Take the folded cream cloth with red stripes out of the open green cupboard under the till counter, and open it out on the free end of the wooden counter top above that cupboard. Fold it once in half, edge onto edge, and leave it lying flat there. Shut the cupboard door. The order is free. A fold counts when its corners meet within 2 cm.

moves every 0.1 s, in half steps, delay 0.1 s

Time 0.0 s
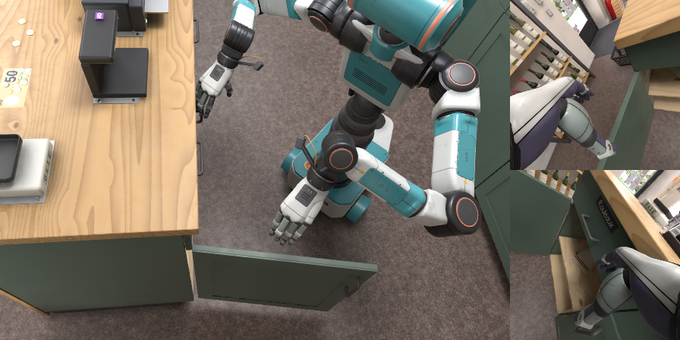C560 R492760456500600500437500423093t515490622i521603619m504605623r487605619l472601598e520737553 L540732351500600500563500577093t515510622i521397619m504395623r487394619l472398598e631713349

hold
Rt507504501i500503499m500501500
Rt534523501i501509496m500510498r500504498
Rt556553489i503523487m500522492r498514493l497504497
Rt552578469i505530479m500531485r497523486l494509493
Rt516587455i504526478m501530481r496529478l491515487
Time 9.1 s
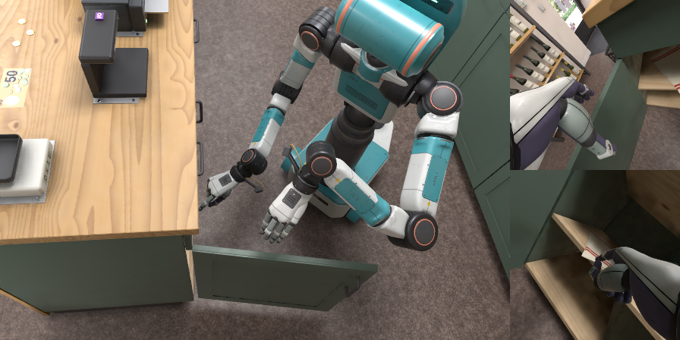C560 R492848413473595486416469455000t530574597i524609617m505530579r491527574l481529566e555795507 L537757361501600500563500577093t515510622i521397619m504395623r487394619l472398598e622745351

Rt495487512i497496502m500502506r500502506l501500503
Rt495487510i499494502l501500503
Rt495489507i500494502m500500504r500500504
Rt495489506i500495502m500500503r500500503l500500503
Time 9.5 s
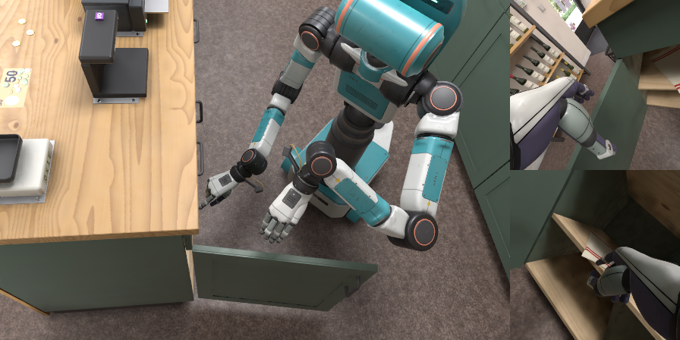C560 R492848413473595486416469455000t524560610i521603619m505531584r491528580l482529569e555795507 L537757361501600500563500577093t515510622i521397619m504395623r487394619l472398598e622745351

Rt495489505i500496501m500500503r500500503l500500503
Rt495490504i500496501m500500503r500500503
Rt496490503m500500503r500500503l500500503
Rt497492502i500496501m500500503r500500503
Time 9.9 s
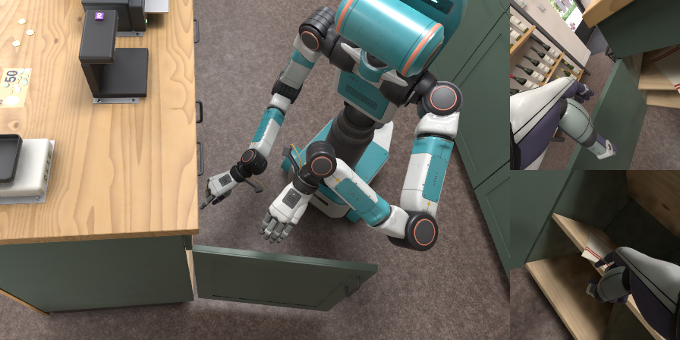C560 R492848413473595486416469455002t519548616i521598621m505531588r491528583l482529572e555795507 L537757361501600500563500577093t515510622i521397619m504395623r487394619l472398598e622745351

Ri500496501m500500503r500500503l500500503
R499500498499500503500t498496502m500500503r500500503
R492506488492498512500t497496503m501501504r500500503l500500502
R486514475484496523500t497496504r500500503l500500502e506502484
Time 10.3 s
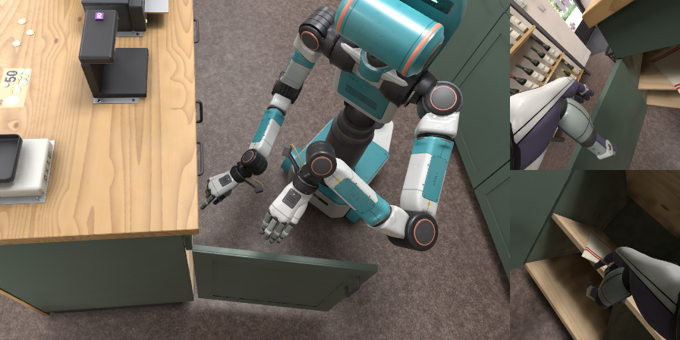C560 R492848411469594483418465455006t518541619i521594622m505530589r491528588l482529576e556796506 L537757361501600500563500577093t515510622i521397619m504395623r487394619l472398598e622745351

R486520469482496528500t497496503m500501504r500501503l500500502e494502478
R486520469483496530500m500501504r500501503l500500502e487502473
R485518467483494530500m500501504l500500502e479502468
R485518467482494528500m500502504l500500502e471500461
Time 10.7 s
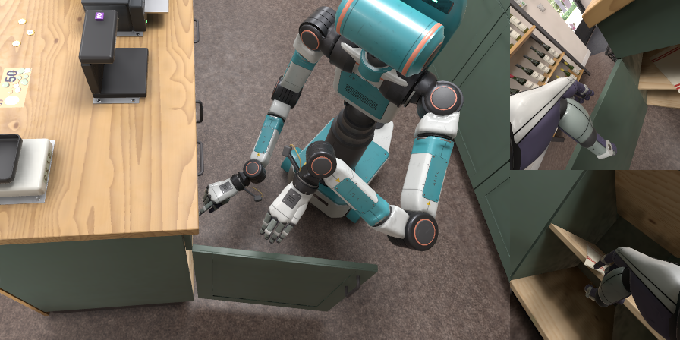C560 R487853404450582471430442458009t518538622i521594622m505530592r491529591l482529578e553796501 L537757361501600500563500577093t515510622i521397619m504395623r487394619l472398598e622745351

R483520468482496528500m500502504l500501503
R483520468480496529500
R483518468480496529500l499501503
R482516471484494527500t497499500
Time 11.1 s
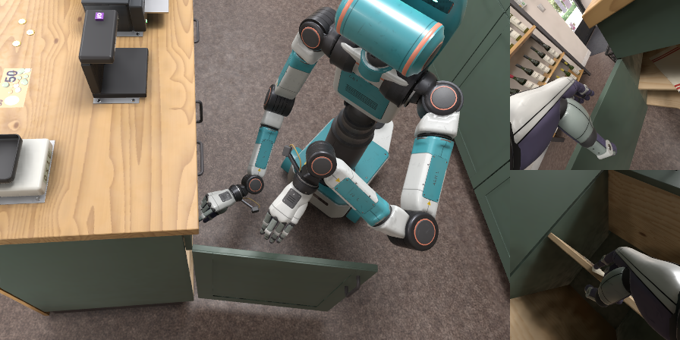C560 R483857397435564459446423466009t518538622i521594622m505530593r491529592l481530581e545795487 L537757361501600500563500577093t515510622i521397619m504395623r487394619l472398598e622745351

R471508480490496516500l499500502
R461502492l499500502
R457500498500500500500
R460502499i499498501l499500502
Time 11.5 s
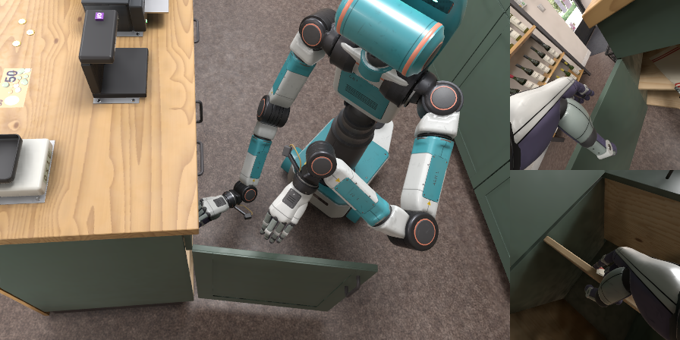C560 R476857393432557454453418469010t518538622i522594621m505530594r491529592l480530584e540792476 L537757361501600500563500577093t515510622i521397619m504395623r487394619l472398598e622745351

R475500498i498496501l499501502
R493494499l499501502
R498482501i499498500r500502503l499501502
R503468503i500502499r499503504
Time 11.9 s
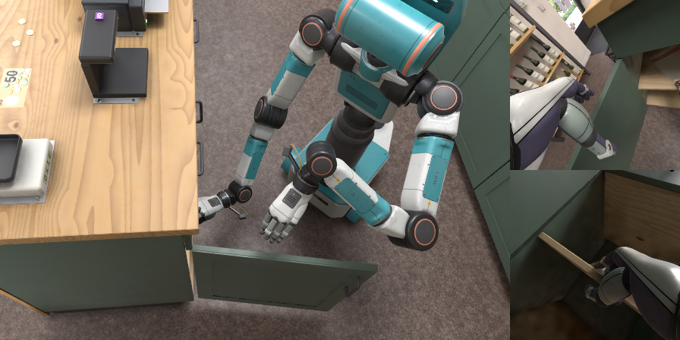C560 R473855393431557455453418468008t518538622i520591622m505531594r491529591l479530586e538792476 L537757361501600500563500577093t515510622i521397619m504395623r487394619l472398598e622745351

R514468502i501505499
R517474503i501502500r500500499
R514486502
Ri501502500r501498498
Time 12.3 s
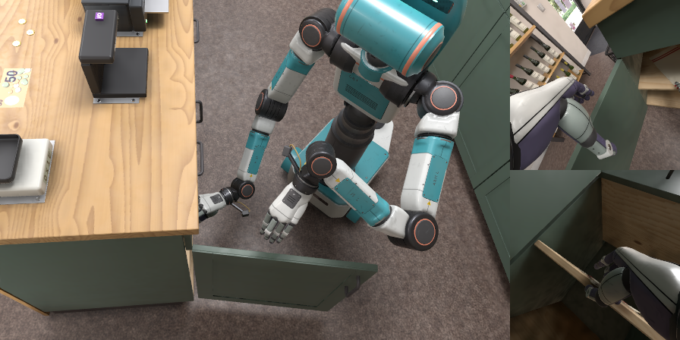C560 R476850393432557455452418468010t518538622i521594622m505531594r491530593l479531587e540793484 L537757361501600500563500577093t515510622i521397619m504395623r487394619l472398598e622745351

Rr500499499
hold
Ri500501500
R498498501
R496500500
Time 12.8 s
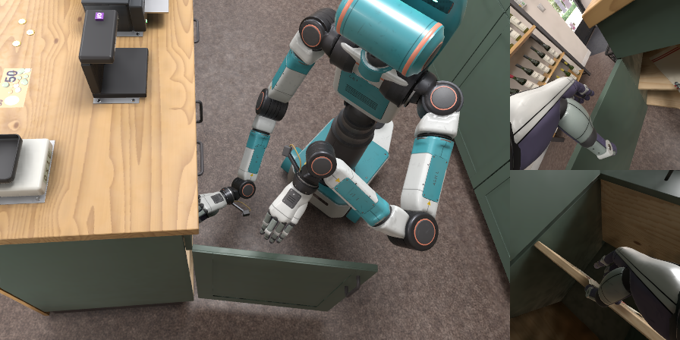C560 R476850394432557455452418468011t518538622i521597621m505531594r491529592l479531587e540793484 L537757361501600500563500577093t515510622i521397619m504395623r487394619l472398598e622745351

R496500500
hold
hold
Rt500513495i500492502
Ri501490502
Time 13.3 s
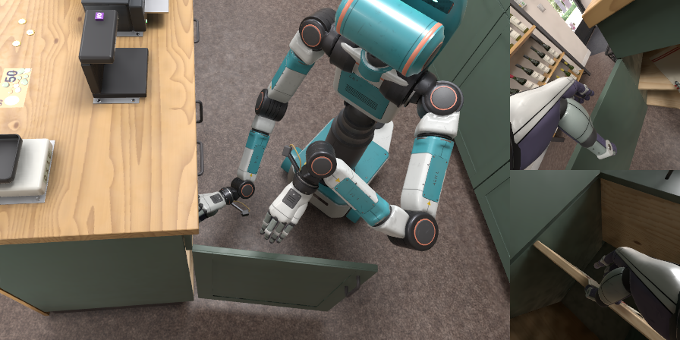C560 R475850393432557455452418468011t518538622i521597621m505531594r491529592l479531587e539793484 L537757361501600500563500577093t515510622i521397619m504395623r487394619l472398598e622745351

Ri502491502
Ri502490501
Ri501490501
Ri500490500
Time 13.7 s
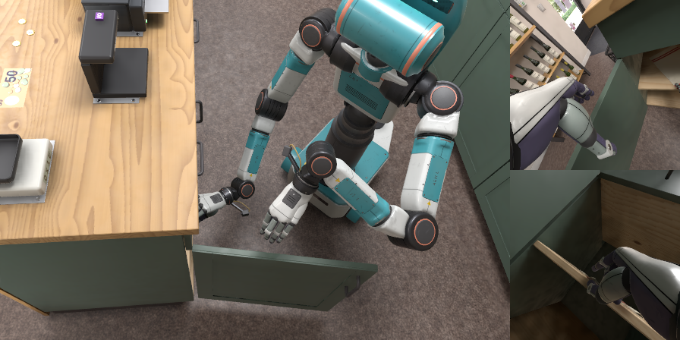C560 R475850393432557455452418468000t519547618i523584623m505532595r491529592l479531587e539793484 L537757361501600500563500577093t515510622i521397619m504395623r487394619l472398598e622745351

Ri499490500
Ri499490500
Ri499490499
Ri499490499
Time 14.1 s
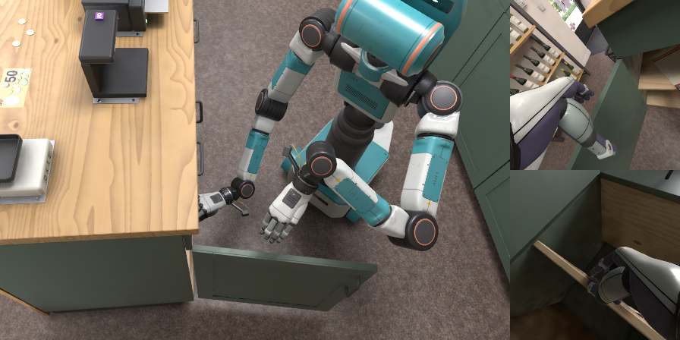C560 R475850394432557455452418468000t519548618i523571624m505532595r491529592l479531587e539793484 L537757361501600500563500577093t515510622i521397619m504395623r487394619l472398598e622745351

Ri499490498
Ri499491498
Ri499491498
Ri500491498 Lt500495500i500504501m500504500r500497498l500503502
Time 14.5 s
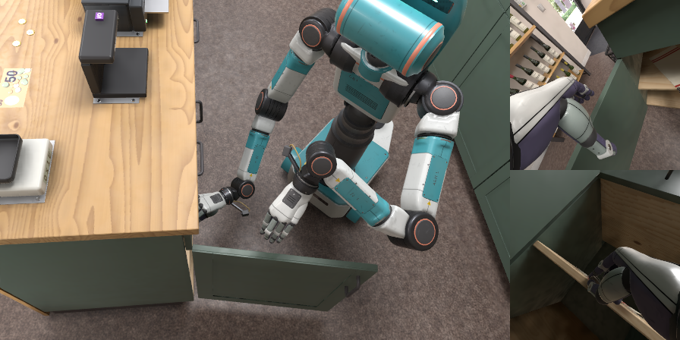C560 R475850393432557455452418468000t519547618i522562622m505532595r491529592l479531587e539793484 L537757361501600500563500577093t515510622i521397619m504395623r487394619l472398598e622745351

Ri500491497 Lt499490501i500509503m500510502r499500500l498505503
Ri499491497 Lt498491501i500509503m499510502r498510503l497508504
Ri499491497 Lt499493501i500509502m498506502r496510503l497506503
Ri499491497 Lt499495500i500509501m499510500r496510503l498508503
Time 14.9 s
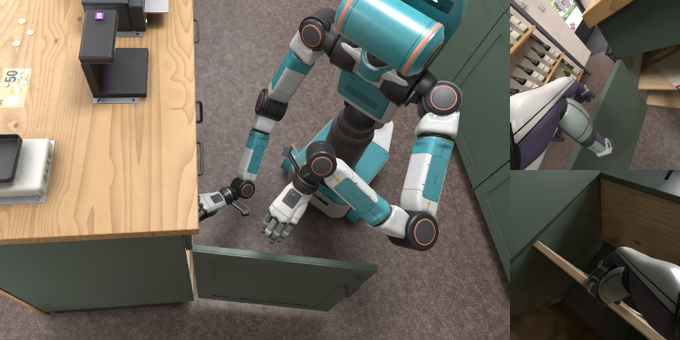C560 R475850393432557455452418468000t519546618i522561622m505532595r491529592l479531587e539793484 L537757361501600500563500577083t514502623i521404621m504403624r487396620l470403601e622745351

Li500507501m500510500r498510502l498508503
Lt500498500i500508501m501510500r499510502l498509503
Lt500498500i500508500m501510499r501510501l499509502
Li500506500m501510499r501510501l499509502
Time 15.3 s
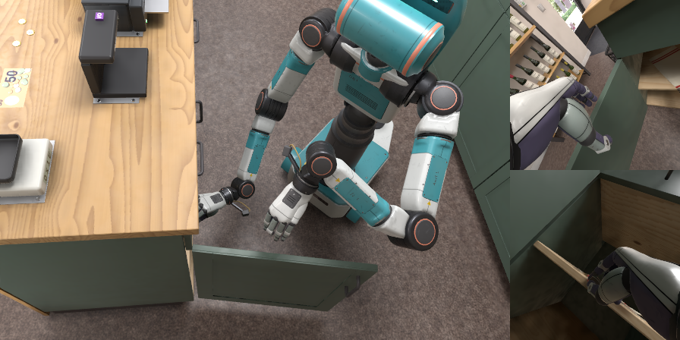C560 R475850394432557455452418468000t519546619i522560622m505532595r491529592l479531587e539793484 L537757361501600500563500577068t513497623i521414623m503414625r483410623l467413605e622745351

Lt500498500m500510499r501510500l500509501
Lt501497500m500510498r501510500l500509501
Lt501495499m500509498r501510500l501508501
Lt501493499m501509497r502510499l502508500
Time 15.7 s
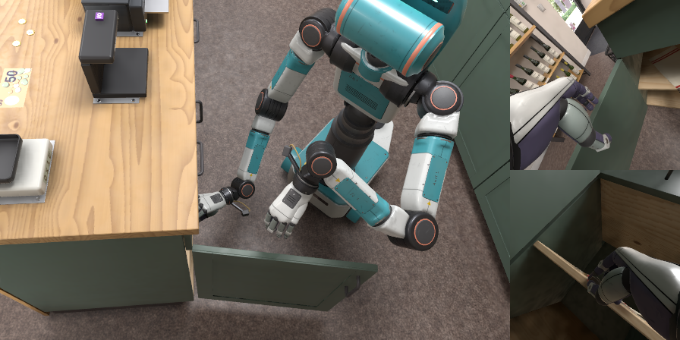C560 R475850394432557455452418468000t519546619i522560622m505532595r491529592l479531587e539793484 L537757361501600500563500577055t514494623i521420623m504428623r484423624l466426607e622745351

Rt504504499i499496499 Lm501509497r502510499l503507500
Rt508504499i499491497 Lm500509497r501510498l503507500
Lm500509496r501510498l503507499
Rt507504498 Lm500509496r501509498l503507499
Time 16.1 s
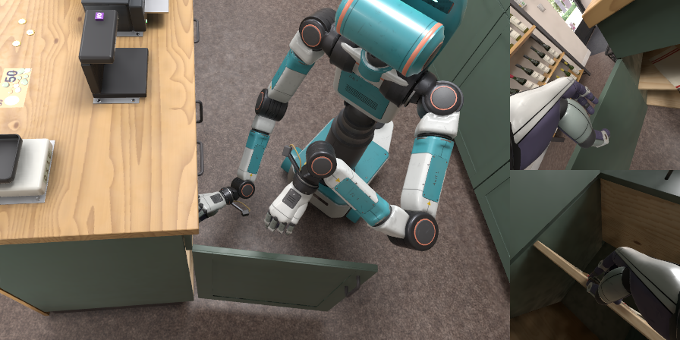C560 R475850393432557455452418468000t522545619i522560622m505532595r491529592l479531587e539793484 L537757361501600500563500577043t515487622i521420623m504439620r486436622l469435607e622745351

Rt506505498 Lm500508496r501509497l503507499
Rt506505498 Lm500508495r501509497l503507498
Rt505505498 Lm501508495r501509496l503507498
Rt504504498 Lm501508495r502509496l503507498
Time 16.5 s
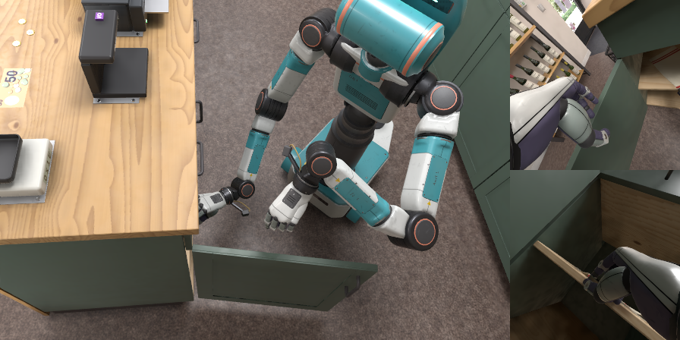C560 R475850394432557455452418468000t529545620i522559621m505532596r491529592l479531587e539793484 L537757361501600500563500577038t515487622i521420623m504449614r487447619l473444606e622745351

Lm500507494r502509496l503507497
Ri499493498 Lm500507494r501508495l503507497
Ri499493498 Lm499507494r501506496l503507497
Ri500493498 Lm500506494r500504497l503506496
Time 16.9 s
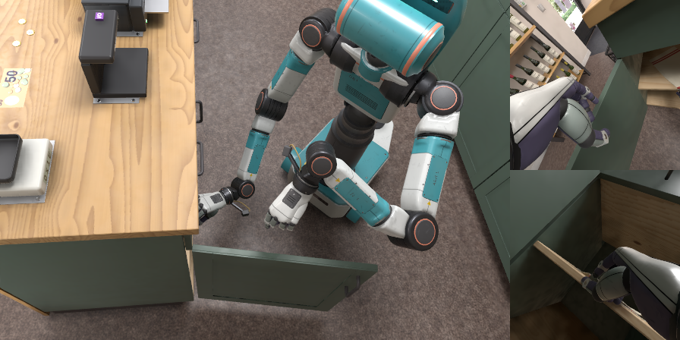C560 R475850394432557455452418468000t532546619i521555620m505532596r491529592l479531587e539793484 L537757361501600500563500577033t515487622i521420623m505459607r489458613l477453602e622745351

Ri500492497 Lm501506493r500504497l503506496
Ri500492497 Lm501506493r500503497l503506496
R500498500i499491497 Lm501505494l503506496
Lr500502498l502504496
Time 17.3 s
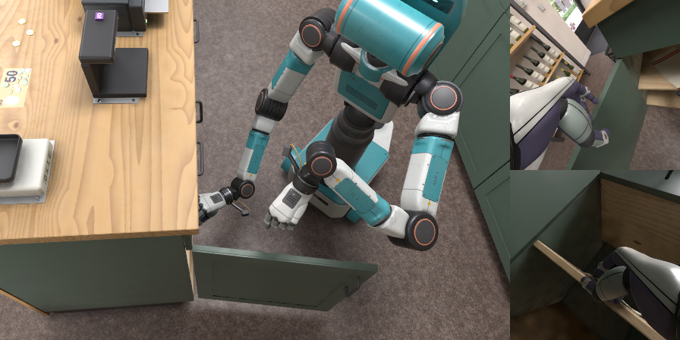C560 R475850394432557455452418468000t533545619i522553620m505532596r491529592l479531587e539793484 L537757361501600500563500577029t515487622i521420623m506466599r490462610l480461598e622745351

Ri499493497 Lm500501498r500502497
Ri500495498 Ll501502498
R507496501503502497500 Lr500502498l501502497
R525486502510504484500 Lr501502497
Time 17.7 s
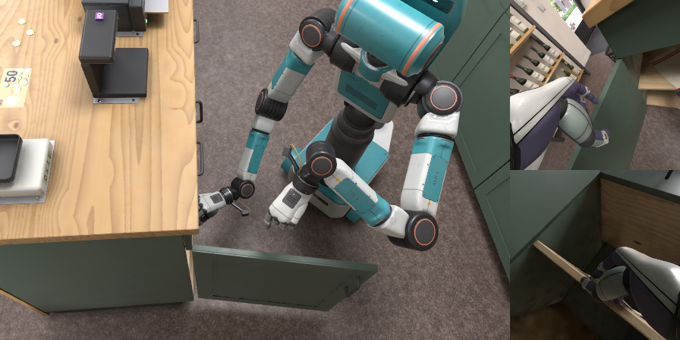C560 R475850394432558456451419468000t533545619i521551619m505532596r491529592l479531587e540793485 L537757361501600500563500577028t515487622i521420623m506468596r490465607l482465593e622745351

R541474503515504475500i499495498 Ll501501498
R548466504516504473500e547512549 Ll501501498
R548464504517504475500e527506540 Lr500501497l501501498
R550460503517502475500e520502533 Ll500501498
